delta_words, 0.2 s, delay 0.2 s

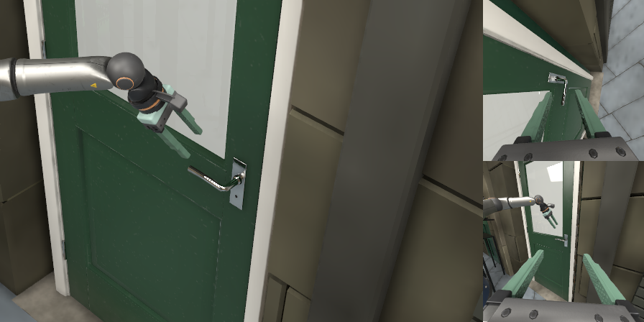R -36 962 655, 13 7 99, 99 8 -14, 80. L -30 984 1239, 52 83 21, -38 44 -81, 46. Camera 2061, 5 64 77, 100 -7 0

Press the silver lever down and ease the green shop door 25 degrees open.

R right 0 tipaway 0 L right 9 down 57 away 39 tipaway 6 tipleft 15
